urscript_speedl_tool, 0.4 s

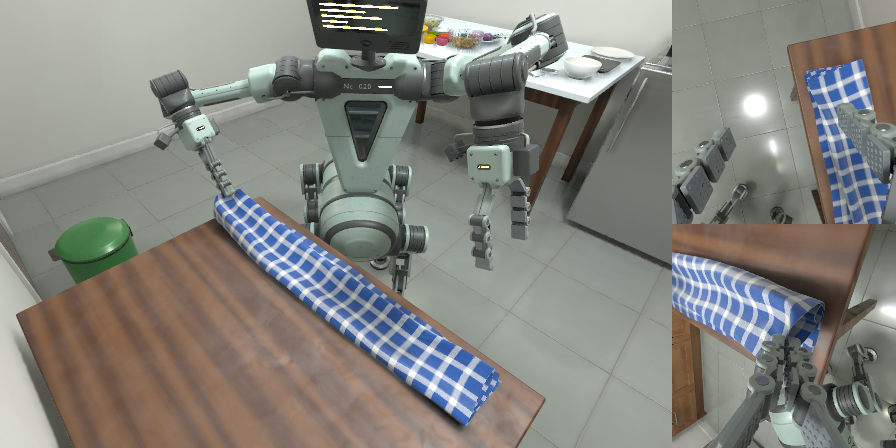R -241 502 735, 44 82 -37, -54 57 62, 1. L 257 392 427, 20 92 -33, -72 -8 -69, 100. Camera 1339, 1 63 77, 100 -2 0

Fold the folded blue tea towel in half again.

speedl(in_tool([0.010, -0.005, -0.007, 0.00, 0.00, 0.00]), a=5) # right
rq_move(255) # right
speedl(in_tool([0.000, 0.000, 0.000, 0.00, 0.00, 0.00]), a=5) # left
rq_move(35) # left
